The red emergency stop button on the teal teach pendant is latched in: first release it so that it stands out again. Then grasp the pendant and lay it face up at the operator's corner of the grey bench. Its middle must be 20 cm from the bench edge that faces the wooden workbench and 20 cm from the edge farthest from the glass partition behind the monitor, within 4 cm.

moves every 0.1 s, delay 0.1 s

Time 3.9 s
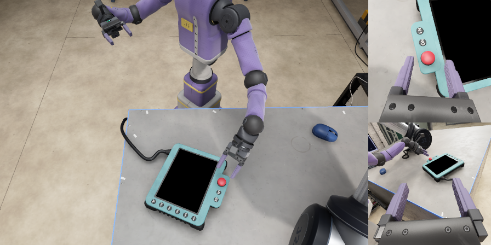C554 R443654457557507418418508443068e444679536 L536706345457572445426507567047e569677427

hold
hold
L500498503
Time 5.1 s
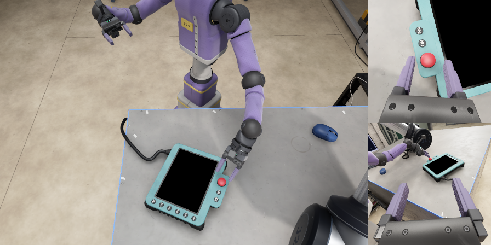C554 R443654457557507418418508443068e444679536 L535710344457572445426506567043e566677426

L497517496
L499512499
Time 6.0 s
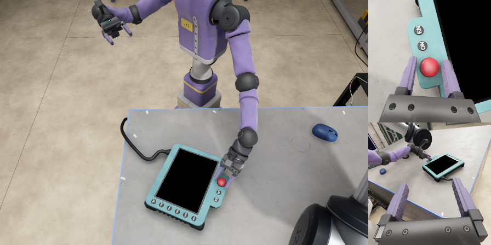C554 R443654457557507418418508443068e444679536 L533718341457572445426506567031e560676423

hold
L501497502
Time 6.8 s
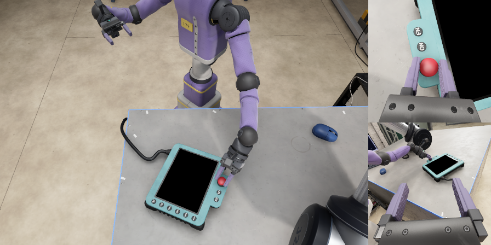C554 R443654457557507418418508443068e444679536 L533717341457572446426506567028e561676423

hold
hold
L501498501499500500514
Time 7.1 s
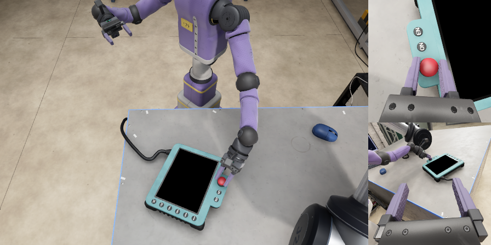C554 R443654457557507418418508443068e444679536 L533717341457572446426506567028e561676423

hold
hold
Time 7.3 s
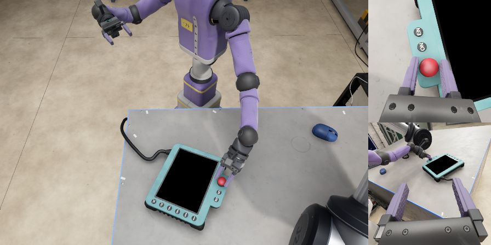C554 R443654457557507418418508443068e444679536 L533716341457572445426506567039e561676423

hold
L500498503500500500526
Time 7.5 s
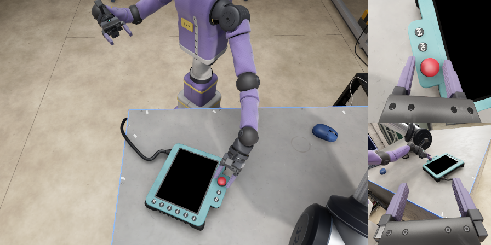C554 R443654457557507418418508443068e444679536 L534716341457571445426507567042e561676423

L500497503
L500495502
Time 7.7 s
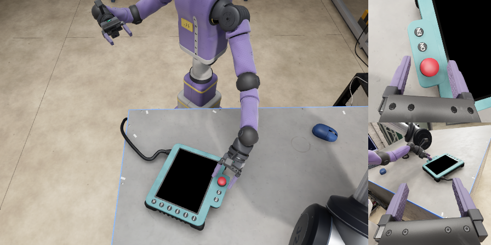C554 R443654457557507418418508443068e444679536 L534716341457572445426506567063e561677423

L500492503
L501488504499501499500
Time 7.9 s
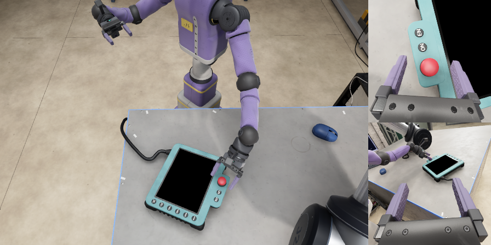C554 R443654457557507418418508443068e444679536 L533715341457572445426507567068e561676423

L501485504497505496500
L502482504494509493500
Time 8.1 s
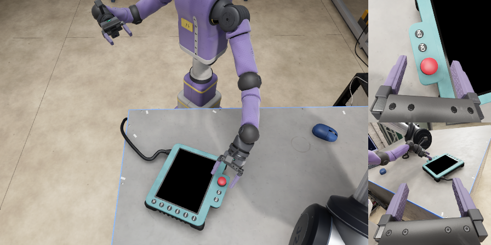C554 R443654457557507418418508443068e444679536 L534712342457572445427509568068e562677424

L504480505490515488500
L505479505487521483500
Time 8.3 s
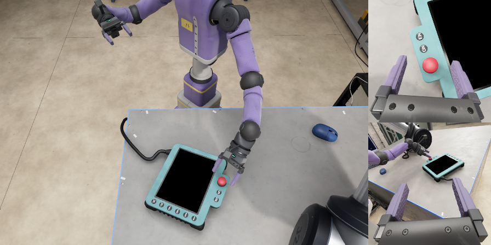C554 R443654457557507418418508443068e444679536 L534709342457571445434517573068e565676424

L506479505483527477500
L507480506480531474500
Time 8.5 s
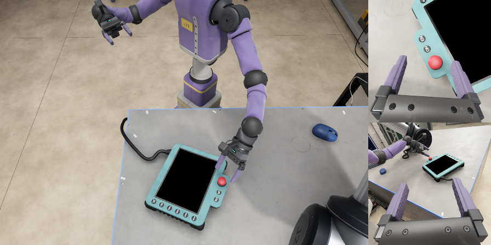C554 R443654457557507418418508443068e444679536 L536704343458572444452535581068e568675424

L509482507479533472500
L510484507479534471500
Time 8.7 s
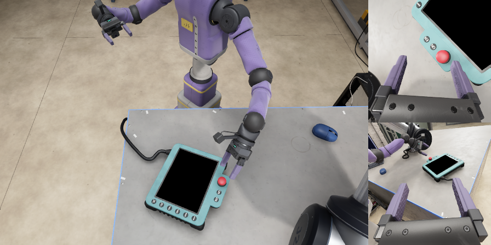C554 R443654457557507418418508443068e444679536 L537700344460572443483555582068e572673425

L509486507479534470500e518484501
L509488507479533470500e518483502
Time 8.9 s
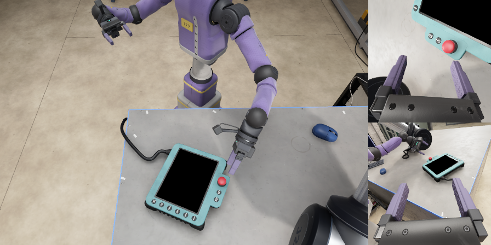C554 R443654457557507418418508443068e444679536 L539696345461571442518568571068e576670425

L510490508480532470500
L510491508481532469500
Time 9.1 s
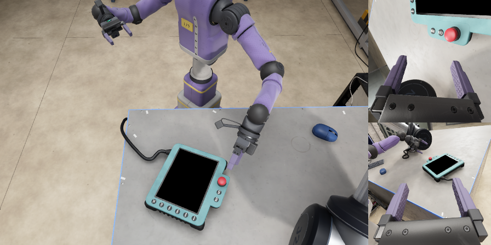C554 R443654457557507418418508443068e444679536 L541694346463571440550570552068e581666426

L509493509481533468500
L509495509482533468500
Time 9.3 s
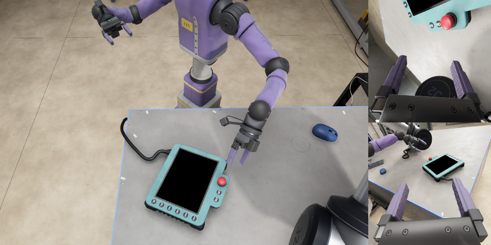C554 R443654457557507418418508443068e444679536 L543693348465571439576560526068e584662427

L509497509483533468500
L508499509483534468500
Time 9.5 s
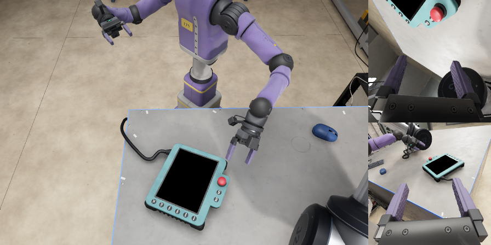C554 R443654457557507418418508443068e444679536 L545692349467571438592540498068e587659428

L506501509483534468500
L505503509483534467500
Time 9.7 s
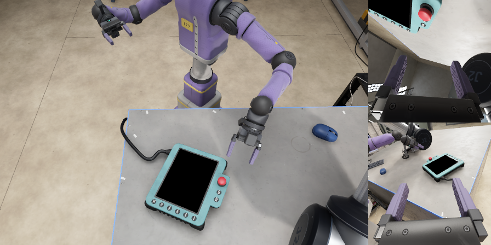C554 R443654457557507418418508443068e444679536 L547692351468571437594514469068e589658430

L505504509483535467500
L504506509483535467500
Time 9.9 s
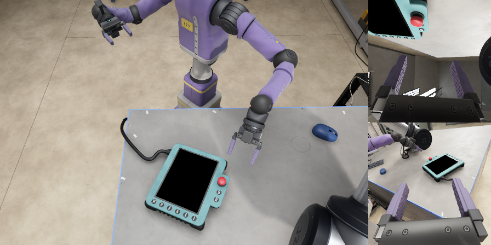C554 R443654457557507418418508443068e444679536 L548693352470570436583486446068e591657431

L503508508481535468500
L502509507478535469500
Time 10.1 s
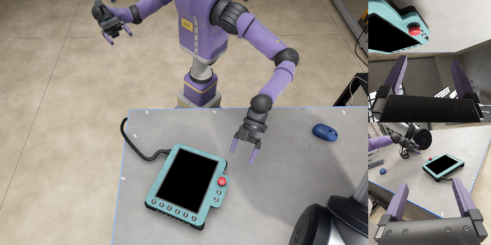C554 R443654457557507418418508443068e444679536 L548695354470569435558459430068e592656432

L501511507475534470500
L500512507473531472500
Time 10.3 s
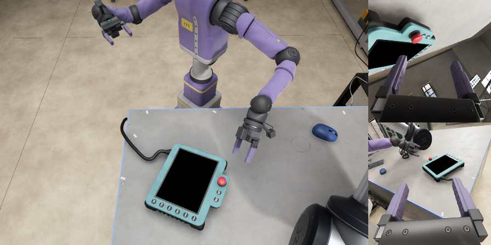C554 R443654457557507418418508443068e444679536 L549698355468565431526436428068e594657434

L500514506472525477500
L499516505473519483500
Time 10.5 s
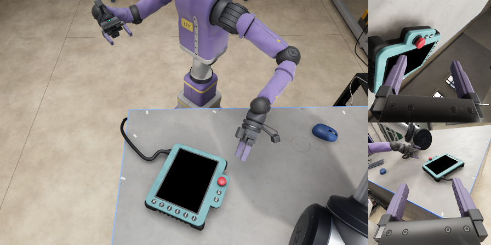C554 R443654457557507418418508443068e444679536 L549701356464557426496420441068e595658436

L498519505476512491500
L497521505479507498500
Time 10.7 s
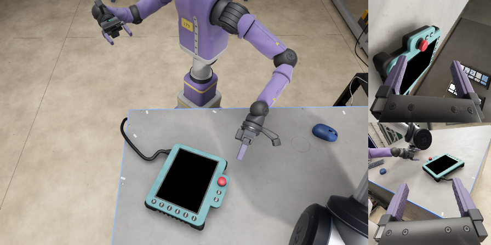C554 R443654457557507418418508443068e444679536 L548705357460545420480411459068e595663440

L496522504482504504500
L497522503484502507500
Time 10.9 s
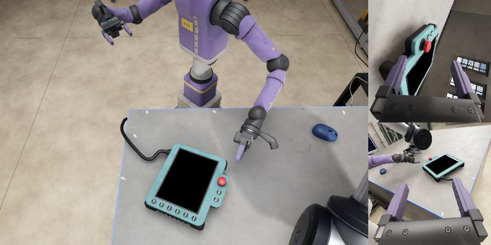C554 R443654457557507418418508443068e444679536 L548710357456533416479406474068e592673444

L498521503486501508500
L498519503488501508500
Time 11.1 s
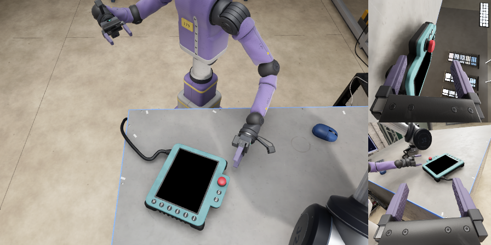C554 R443654457557507418418508443068e444679536 L547715358454520414484402486068e586682448

L498516502490501506500
L499512501492500504500
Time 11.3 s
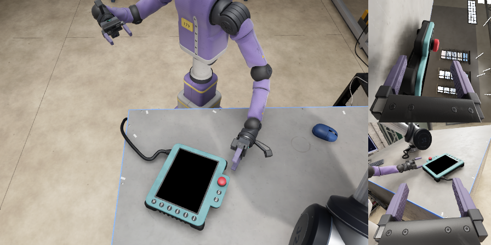C554 R443654457557507418418508443068e444679536 L546720358452510413489401495068e580687448

L500508501495500503500
L501504502
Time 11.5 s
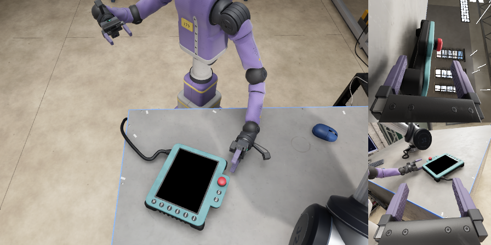C554 R443654457557507418418508443068e444679536 L546722358452504413492400500068e575689447

L501502502499500501500
hold
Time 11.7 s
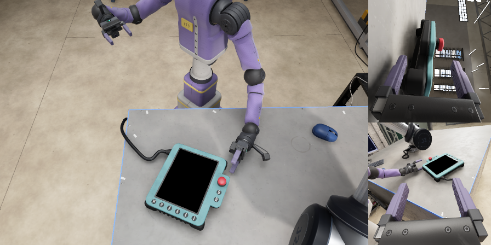C554 R443654457557507418418508443068e444679536 L546723358451503413493400501068e573690446

hold
hold
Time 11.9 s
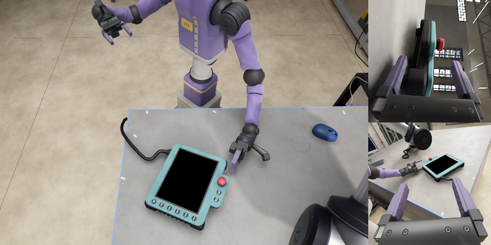C554 R443654457557507418418508443068e444679536 L546723358451502413493400502068e572690445

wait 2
L501499500
hold
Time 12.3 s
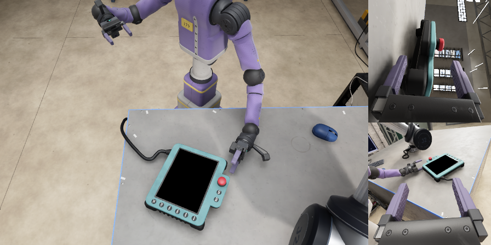C554 R443654457557507418418508443068e444679536 L546723358451502413493400502068e573690445

hold
hold
L494501501
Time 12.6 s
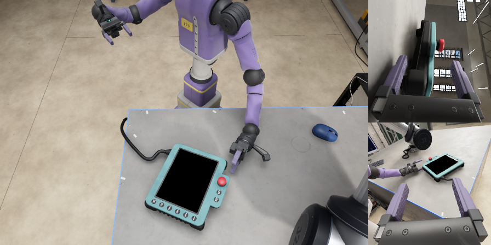C554 R443654457557507418418508443068e444679536 L546723358451502413493400501068e572690445

L487503501
L484502501
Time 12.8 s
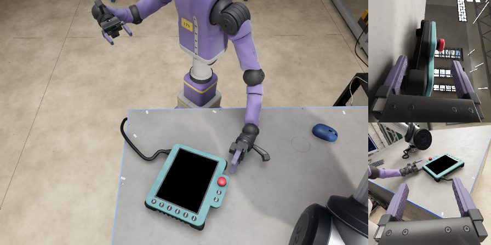C554 R443654457557507418418508443068e444679536 L545724358451502413493400501068e572690445

L483501502
L483500502
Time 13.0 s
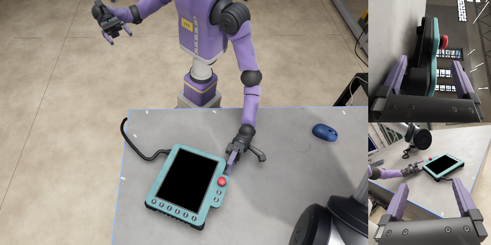C554 R443654457557507418418508443068e444679536 L542725358451502413493400502068e569691445

L485499502
L492499502
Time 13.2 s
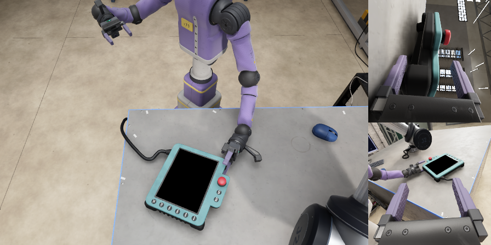C554 R443654457557507418418508443068e444679536 L538725358452502413493400502068e568692445

hold
L500499501
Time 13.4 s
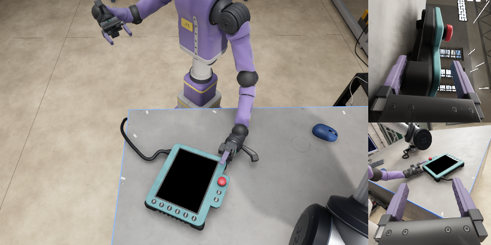C554 R443654457557507418418508443068e444679536 L535725358451502413493400502068e567692445

L500499501500500500484
hold
hold
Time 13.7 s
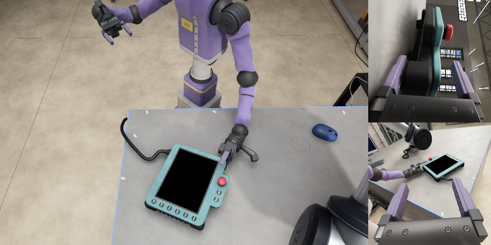C554 R443654457557507418418508443068e444679536 L535725358451502413493400501068e566692445

hold
hold
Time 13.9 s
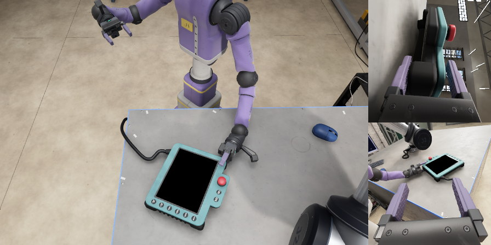C554 R443654457557507418418509443068e444679536 L535726358451502413493400501053e566692445

hold
L500499502500500500460
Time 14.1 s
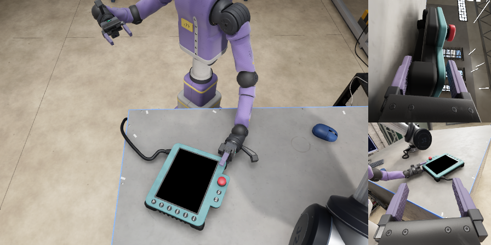C554 R443654457557507418418508443068e444679536 L535725358451502413493400502053e566692445

L500502502500500500460
L500502502500500500490
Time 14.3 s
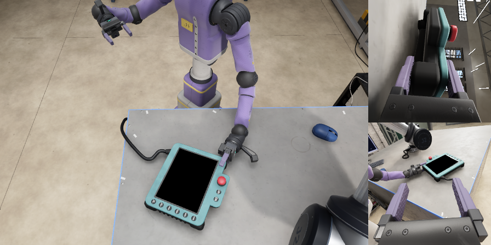C554 R443654457557507418418508443068e444679536 L535726358452502413493400502046e566692445

L500500501500500499490
L500499501501500499490
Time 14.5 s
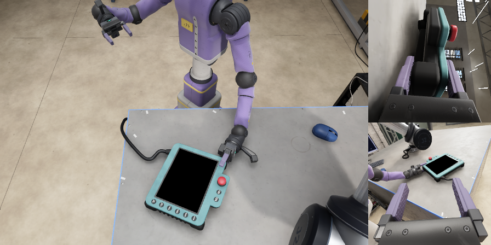C554 R443654457557507418418508443068e444679536 L535727358452501412494400502046e565693445

hold
hold
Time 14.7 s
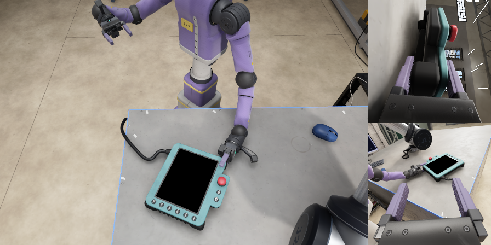C554 R443654457557507418418508443068e444679536 L535727358452501412494400502046e565692445

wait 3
L500498501
hold
hold
L498490499502501496500
